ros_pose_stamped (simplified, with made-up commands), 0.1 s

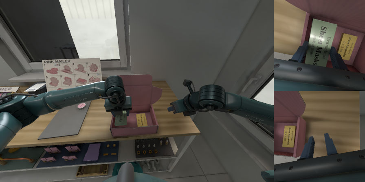R 431 -224 860, 57 15 -81, 24 -97 -1, 28. L 443 44 834, 25 0 -97, 0 -100 0, 57. Base. Camera 117 -8 1204, 81 -7 -58, -9 -100 0
right_pose: {position: {x: 0.4314, y: -0.2236, z: 0.8598}, orientation: {x: -0.945, y: -0.113, z: -0.304, w: 0.041}}
right_gripper: {position: 0.0278}
left_pose: {position: {x: 0.4427, y: 0.0441, z: 0.8335}, orientation: {x: -0.992, y: -0.001, z: -0.128, w: 0.002}}
left_gripper: {position: 0.0572}
base: {forward: 0.0000, left: 0.0000, turn_left: 0.000}

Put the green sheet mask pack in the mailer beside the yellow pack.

right_pose: {position: {x: 0.4314, y: -0.2231, z: 0.8599}, orientation: {x: -0.945, y: -0.113, z: -0.304, w: 0.041}}
left_pose: {position: {x: 0.4464, y: 0.0239, z: 0.7856}, orientation: {x: -0.992, y: -0.001, z: -0.130, w: -0.001}}
left_gripper: {position: 0.0507}
base: {forward: -0.0002, left: 0.0000, turn_left: 0.000}
